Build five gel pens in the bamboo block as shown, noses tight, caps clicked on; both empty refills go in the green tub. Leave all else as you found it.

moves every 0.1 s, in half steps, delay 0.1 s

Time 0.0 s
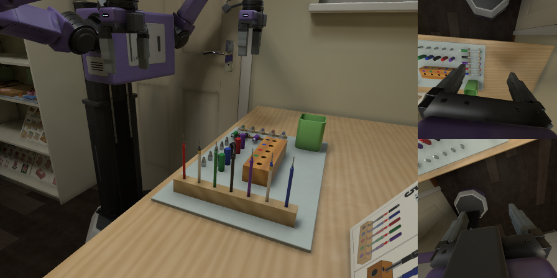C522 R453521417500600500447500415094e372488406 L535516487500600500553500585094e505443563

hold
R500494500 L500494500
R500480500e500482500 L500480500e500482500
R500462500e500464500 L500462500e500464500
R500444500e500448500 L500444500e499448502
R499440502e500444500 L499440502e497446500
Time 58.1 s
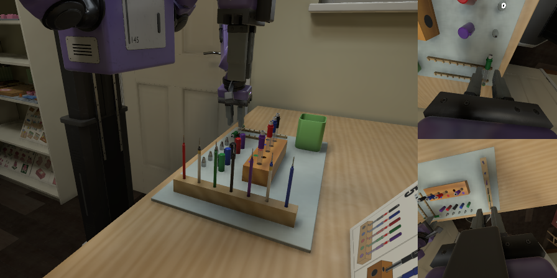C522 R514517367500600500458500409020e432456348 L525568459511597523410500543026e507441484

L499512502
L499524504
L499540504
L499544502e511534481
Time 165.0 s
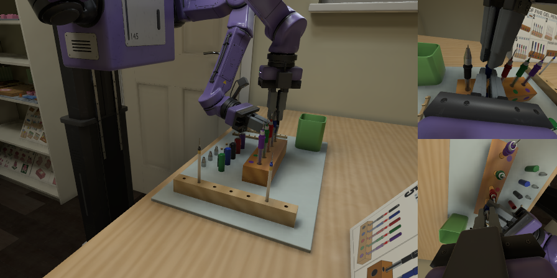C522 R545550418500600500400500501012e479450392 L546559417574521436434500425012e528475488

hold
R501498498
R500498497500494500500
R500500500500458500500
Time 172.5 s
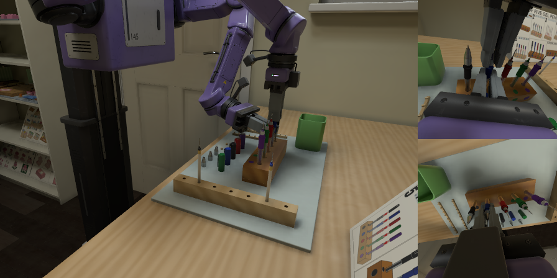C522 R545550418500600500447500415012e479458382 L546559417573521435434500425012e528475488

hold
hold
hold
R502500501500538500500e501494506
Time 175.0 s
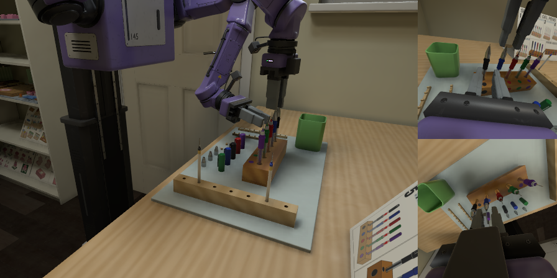C522 R544541419500600500440500420021e477451384 L543556434573521435434500425024e529469492

R431490510502382501503e468504445 L534492566
R420508512499382502500e471514445 L517496534
R419514511500382500500e472522446 L508498516
R420514512499382502500e473524449
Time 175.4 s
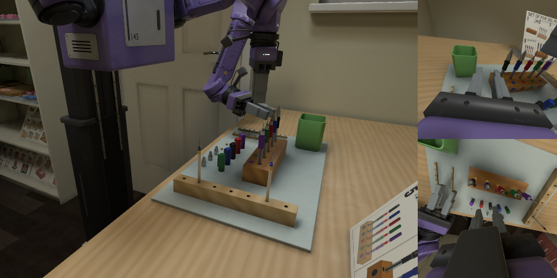C522 R532539421500600500508500400024e471452374 L549555445573521435434500425024e531465498

R422516513500384503500e474526454
R422520513500384503500e477530459 L500500500
R425528513502382501503e479536461
R433540511500382500500e487546466
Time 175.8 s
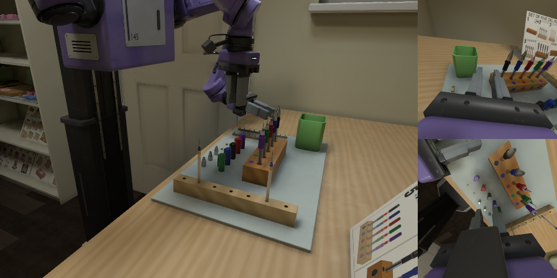C522 R518542423500600500572500431025e466456366 L549555445573521435434500425024e531465498

R444554509500382500500e494556471
R461566507499382502500e502566480
R475576504499382502500e506572485
R489578502500382500500e507572490
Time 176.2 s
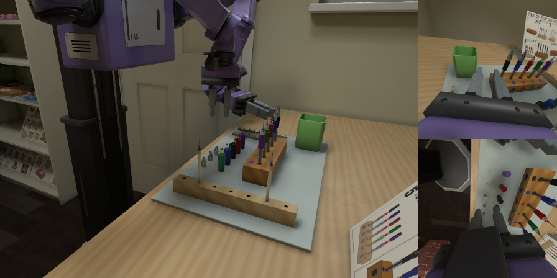C522 R509552424500600500600500497027e464466360 L549555445573521435434500425024e531465498

R497576500500382500500e508574496
R500568500500382500500e503564495
R498558499500386500500e504554498
R498542499500402500500e500540500
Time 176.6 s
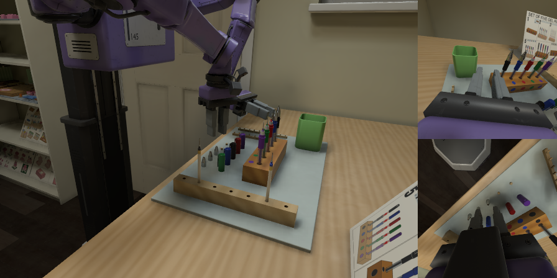C522 R508565425500600499577501564027e466479359 L549555445573521435434500425024e531465498

R500530500500426500500e498532499
R500516500500456500500e498518499
hold
hold
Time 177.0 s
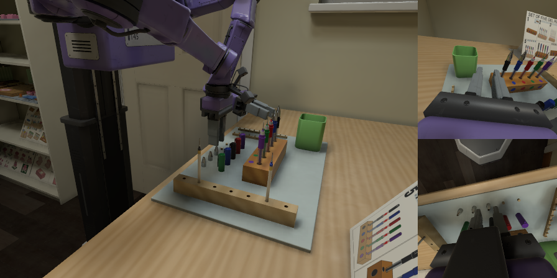C522 R508570424499600499544501590027e466485359 L549555445573521435434500425024e531465498

hold
R502516504
R503534507501502498500
R501548506
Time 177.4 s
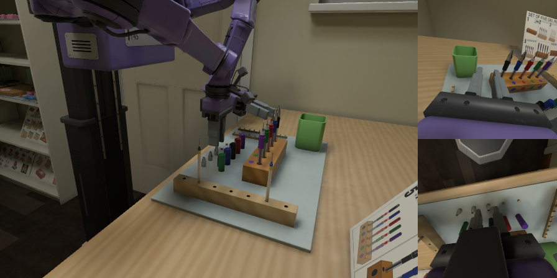C522 R508572425500600499543501590027e466485359 L549555445573521435434500425024e531465498

R500544503
R500530500
hold
hold
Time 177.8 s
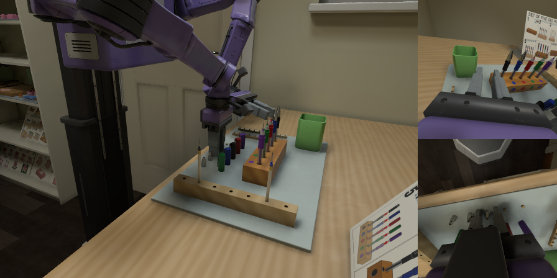C522 R508579425500600500544500590027e467489361 L549555445573521435434500425024e531465498

R500500500500500500473
hold
hold
hold
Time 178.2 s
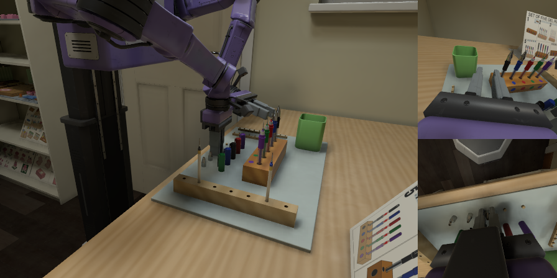C522 R508579425500600500544500590012e467489361 L549555445573521435434500425024e531465498

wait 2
R500480500500492500500
R500458500500486500500e493480490 L500500497
R501426498500476500500e491464489 L492502484
R507404497500468500500e487454484 L483502466
R523392489500464500500e488450489 L468506438
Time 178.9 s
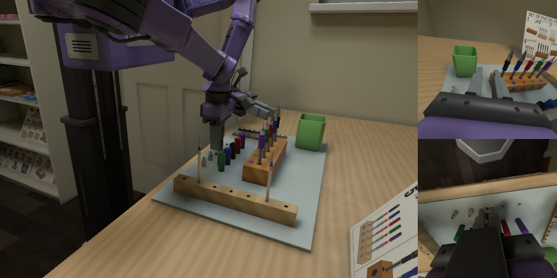C522 R508573425500600500537500593012e466486359 L549555445573521435434500425024e531465498

R539390479499462502500e492448494 L459508417
R558398470500462503500e496456499 L449510400
R571404462500462503500e499464502 L449510395
R581416459500462500500e504480505 L455512397
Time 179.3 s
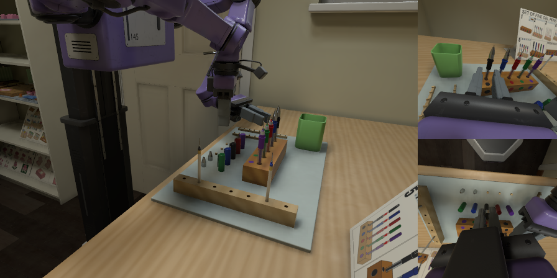C522 R514554422500600500515500599012e465477358 L542556431574521435434500425024e529469491

R587428457500462500500 L468510404500500500500
R593454456500462500500 L491508427
R593480456500464500500 L510506451
R578498462498470499500 L516504477
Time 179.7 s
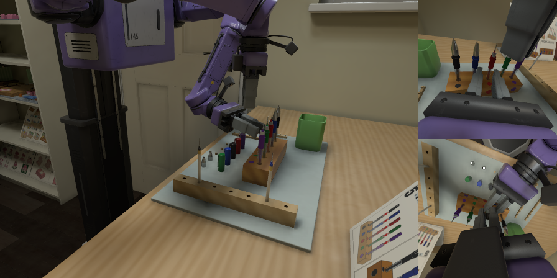C522 R529541415499600500492500600012e467474360 L536558414574520436434500424024e525476483

R556506473500476497500
R530504485500486497500 L503500500
hold
hold
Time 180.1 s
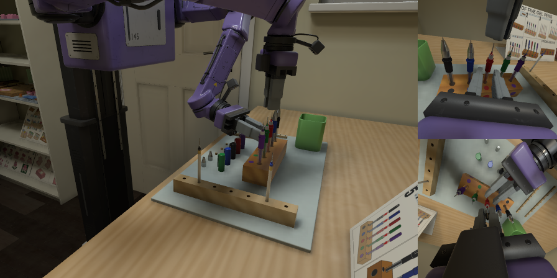C522 R540540409499600500476499597012e470476363 L538559411574521436434500425024e525477483

hold
hold
hold
R500504503
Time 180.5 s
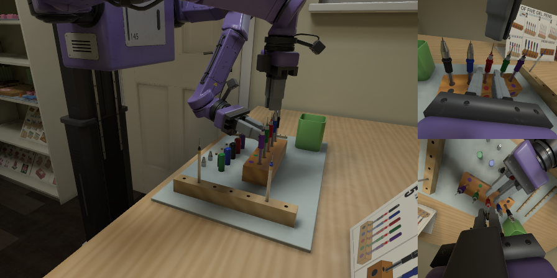C522 R541541409500600500475500597012e470476363 L538559411574521436434500425024e525477483

R501506506e503510502
R501512506 L503500500
R500512503 L505500496
R500514500 L506500495
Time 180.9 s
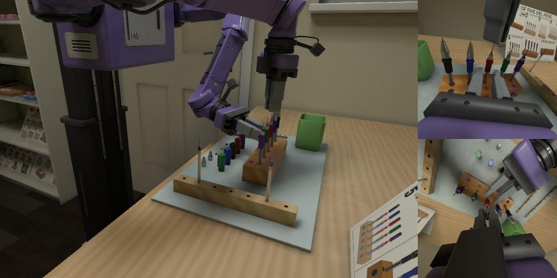C522 R541542410500600500475500597012e471478364 L538559411574521436434500425024e525477483

R500514500 L506498495
R498514499 L506498495
R499514502 L506500495
R499514502 L507500493
